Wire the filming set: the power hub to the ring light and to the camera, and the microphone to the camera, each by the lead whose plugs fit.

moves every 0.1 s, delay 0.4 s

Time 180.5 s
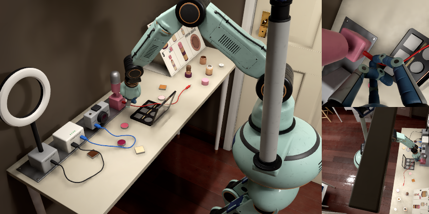C537 R458728552483594529585529456014t500528603i508496641m494496641e524604518

Ri506504502m492504503
Rt500501501i507504500m491505502
Rt500501502i508504500m492505501
R500500500t500501502i509507502m490508503
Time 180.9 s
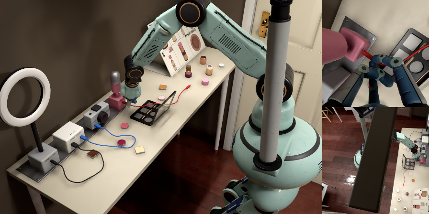C537 R458728552483594529585529456013t500527600i508495641m494496641e524604518

Ri506509504m494508503
Rt500500501i502508504m497507503
Rt500499498m501504502
Ri499502502
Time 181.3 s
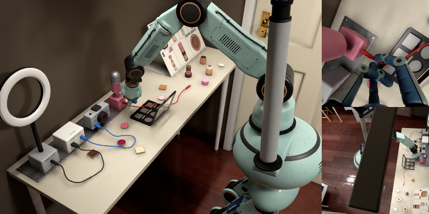C537 R459728552483594529585529456021t500528601i514499641m486500643e524604518

Ri499501501
Rm501501500
hold
Rt500500501
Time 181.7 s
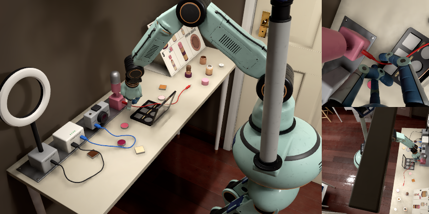C537 R459728552483594529585529455029t500528601i518508646m482509646e524604518

hold
Rt500501502
hold
hold
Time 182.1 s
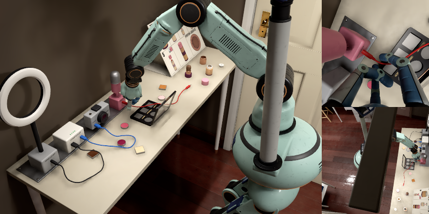C537 R459728552483594529585529456028t500528600i517509647m484510647e524604518

hold
hold
hold
R501495499
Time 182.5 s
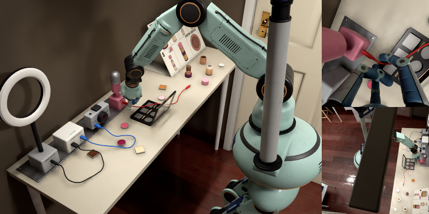C537 R459728552483594529585529455029t500528602i517509647m484510647e524604518

R503490498500501500500
R505486497500502500500
R508485498500504499500
R513485502501508499500
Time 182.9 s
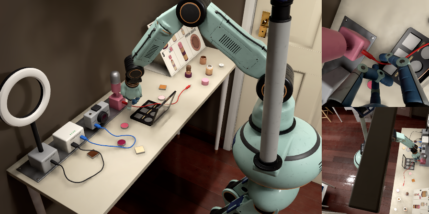C537 R459728552483594529585529455029t500529602i517509647m484510647e525604517

R518488507501513499500
R524492513501518499500
R530496518502522499500
R532499521504525500500
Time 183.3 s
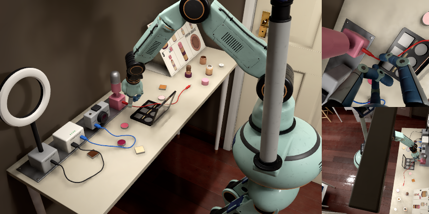C537 R462722551485594530582529451029t500529602i517509647m484510647e528599516

R533501522505527500500
R534502523506527500500
R534502524507527500500
R535502524509527501500
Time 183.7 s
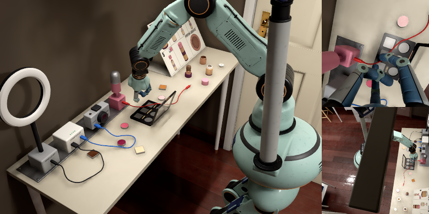C537 R475719559496593536562531428029t500529602i517509647m484510647e532596518

R535501523510526501500
R534502523510526501500
R534502523511525502500
R534502523512525502500
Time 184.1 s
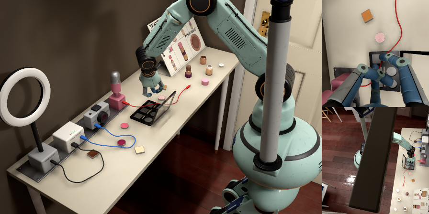C537 R488720569510590542532537413029t500529602i517509647m484510647e533596522

R534502523513524503500
R533503523514523503500
R532504522514522503500
R529507520513519502500
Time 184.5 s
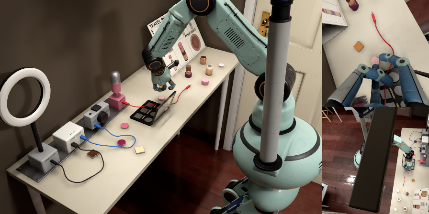C537 R504721579525584549497551414029t500529602i517509647m484510647e533598526

R525511518511515502500
R519514514508510502500
R514516511505507501500
R509515508
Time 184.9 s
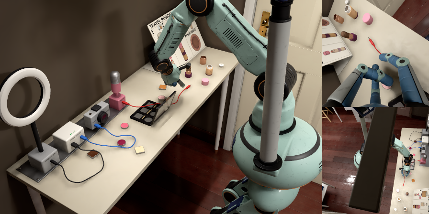C537 R520722590540574554464566434029t500529602i517509647m484510647e533602532

R506512505501501500500
R502507502
hold
hold
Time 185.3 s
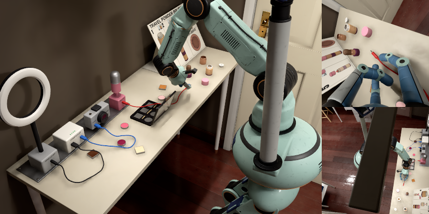C537 R527729596545571555456571444029t500529602i517509647m484510647e532608537

hold
hold
hold
hold
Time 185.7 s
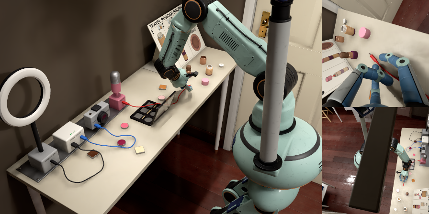C537 R527731596545571555456571445029t500529602i517509647m484510647e531610538

hold
hold
hold
hold
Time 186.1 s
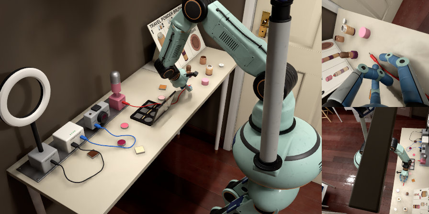C537 R527731596545571555456571445029t500529602i517509647m484510647e531609538

hold
hold
R499509506501500501500
R497517511501499501500
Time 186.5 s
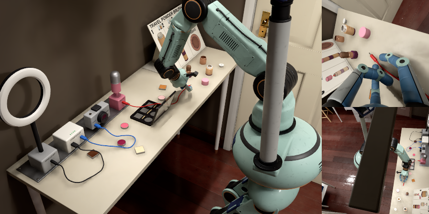C537 R527731596545571555456571445029t500529602i517509647m484510647e531609538

R497516513
R498509512
R500507507
R500507503
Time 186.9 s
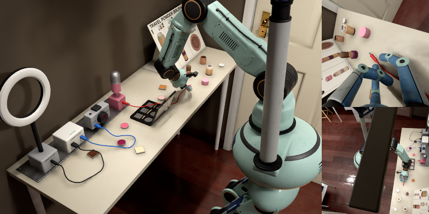C537 R527733598544571556455571445029t500529602i517509647m484510647e530613540

hold
Ri499503501m498503502
Ri499507501m497506503
Ri499509502m496509504
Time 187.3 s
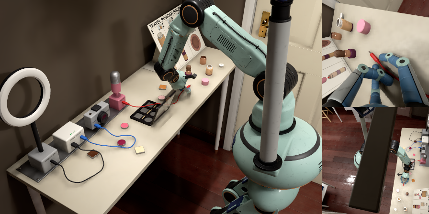C537 R526737602544571556456571445027t500529602i517508646m484508646e529616542

Ri498512502m495511504
Ri499513502m494513504
Ri489502500m508501501
Ri483493491m517493491
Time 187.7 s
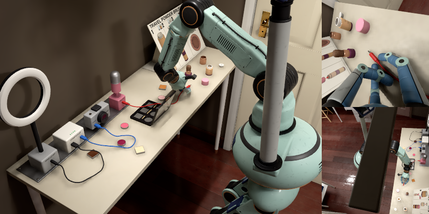C537 R526737602543571556456571445026t500529602i516508646m485507646e529616542

Ri486493492m516493491
Ri494497495m508498494
R500500500i493500497m507500497
Ri492499496m508500497
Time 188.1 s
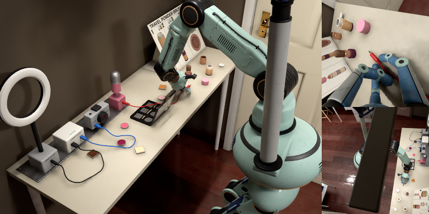C537 R526738602543571556456571445018t500529602i508507645m490506646e529616542

Rt500499499
Rt500499498i491497495m509499496
hold
hold
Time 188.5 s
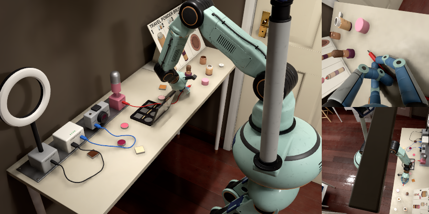C537 R526738602544571556456571445015t500529602i508505643m492504643e529617543

hold
hold
hold
hold
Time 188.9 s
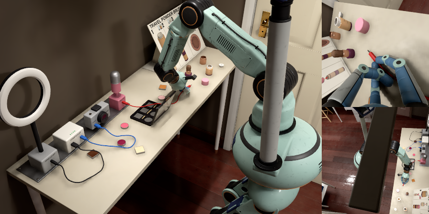C537 R526738602544571556456571445014t500528600i508504643m492504643e529617543

Rt500501502i489494494m512494492
Ri485492489m515492489
Rt500500499m515494490
Ri487497492m514498492
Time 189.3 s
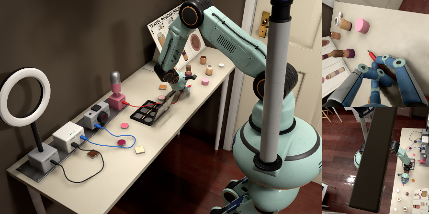C537 R526738602544571556456571445014t500528600i508504643m492504643e529617543

Ri487499493
Rm513500493
hold
hold
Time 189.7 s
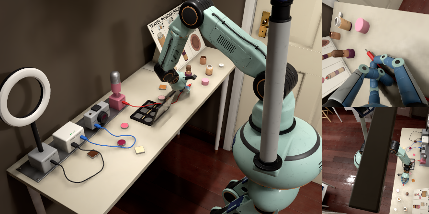C537 R526738602544571556456571445013t500528601i507499641m493498642e529617543

hold
hold
Rt500501503i484495489m516496489
Rt500501502m517496489
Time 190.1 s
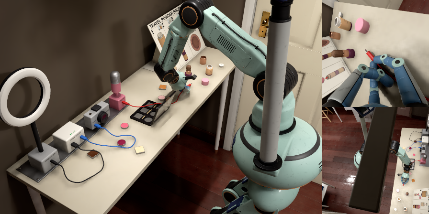C537 R526738602544571556456571445012t500528600i507499641m493499642e529617543

Rt500500499i484496489
Rm516498490
Ri484498490
hold
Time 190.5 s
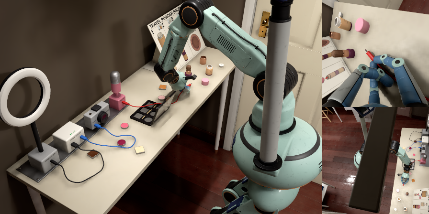C537 R526738602544571556456571445013t500528602i507498641m493498641e529617543

hold
hold
hold
hold
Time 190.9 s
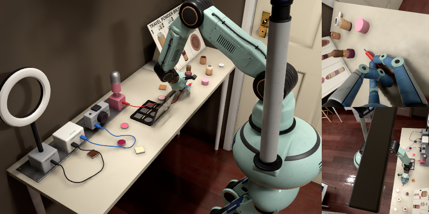C537 R526738602544571556456571445013t500528600i507498641m493497641e529617543

hold
hold
hold
hold
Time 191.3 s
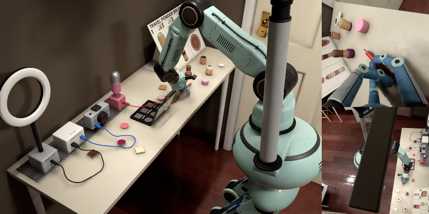C537 R526738602544571556456571445013t500528600i507498641m493497641e529617543

R500495500
R499488500500499500500
R498481499500498500500
R495476498500497501500
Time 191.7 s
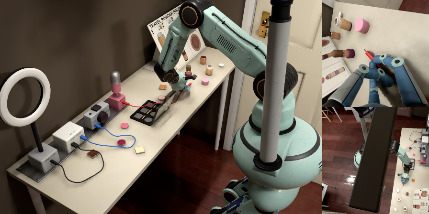C537 R526738602544571556456571445013t500528600i507498641m493497641e529617543

R491468498500495502500
R487463497501492502500
R482459496501489503500
R479457495502488504500
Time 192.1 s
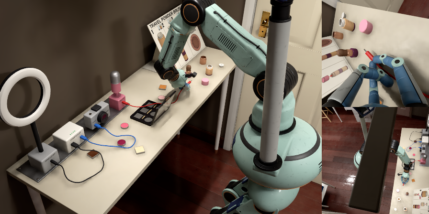C537 R525732602542571557457571444013t500528600i507498641m493497641e532610540

R476456492502486504500
R474458489502485504500
R473463484502484503500
R471468478501482503500
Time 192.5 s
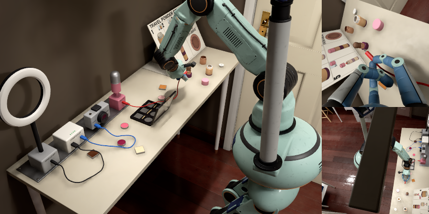C537 R518716601531572563462570439013t500528600i507498641m493497641e538597532

R469473473501481502500
R468476470501481501500
R467478467500481501500
R468482466500480501500
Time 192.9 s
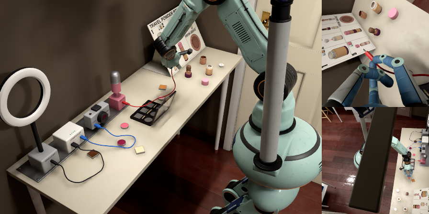C537 R505696593508571570475570433013t500528600i507498641m493497641e547585521

R469487465500480500500
R470492463500480499500
R470498461500480498500
R471503459499480497500
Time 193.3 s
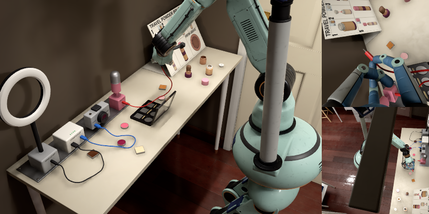C537 R490687578486570570495570429013t500528600i507498641m493497641e552579512

R472507458499480497500
R473509458499480497500
R473512459500480496500
R474515460500481496500
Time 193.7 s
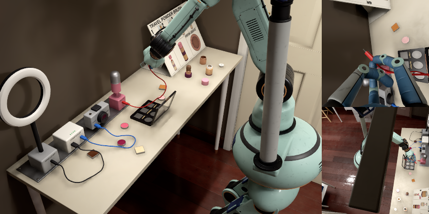C537 R478685563470570565515571431013t500528600i507498641m493497641e553577507

R478520464499482495500
R482525468499483494500
R486533473499484492500
R489538477499486492500
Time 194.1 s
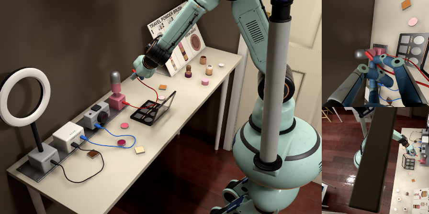C537 R467690544457572554539569439013t500528600i507498641m493497641e549579503

R490541481499487492500
R492541485500488492500
R492538490500491494500
R491534494499493496500
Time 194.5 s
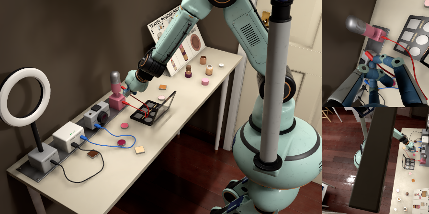C537 R459702530453577542559563451013t500528600i507498641m493497641e539585502

R490528499499495498500
R491522503
R493516505
R494512504500500500500
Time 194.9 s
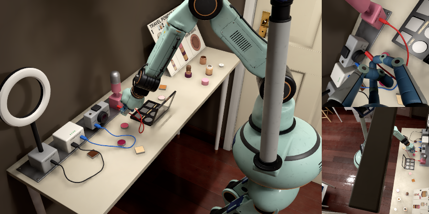C537 R455721524455583535574556462013t500528600i507498641m493497641e528595502

R497506502
R499501501
hold
hold
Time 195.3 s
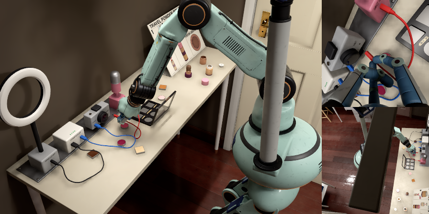C537 R452729525455583534575555463013t500528600i507498641m493497641e522602504

hold
hold
hold
hold
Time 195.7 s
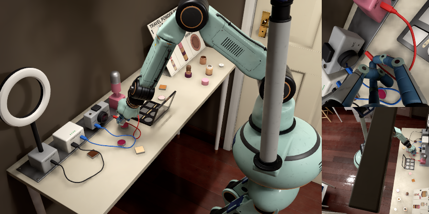C537 R451730526455583534575555463013t500528600i507498641m493497641e522602504

hold
hold
hold
hold
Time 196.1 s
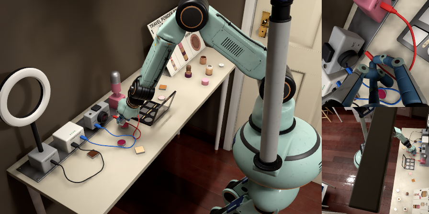C537 R451730526455583534575555463013t500528600i507498641m493497641e522602504

hold
hold
R499500500
R495500502
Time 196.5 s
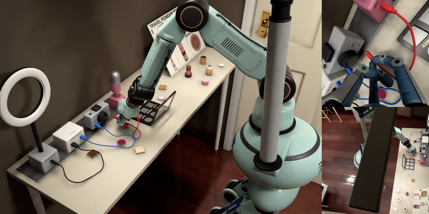C537 R451730526455583534575555463013t500528600i507498641m493497641e522602504

R492500504
R492501504
R493500504
R495500503
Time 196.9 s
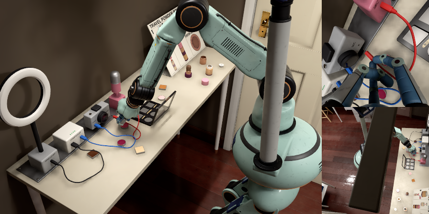C537 R451729526455583534575555463013t500528600i507498641m493497641e522603504

R497500502
R497500502
R497499502
R497499502
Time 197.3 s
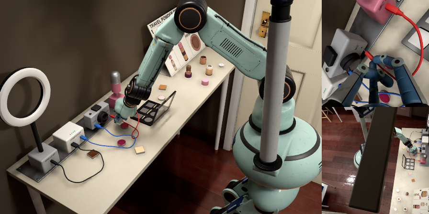C537 R447730528455583534575555463013t500528600i507498641m493497641e521604505

R496499503
R495500504
R495500504
R496500503
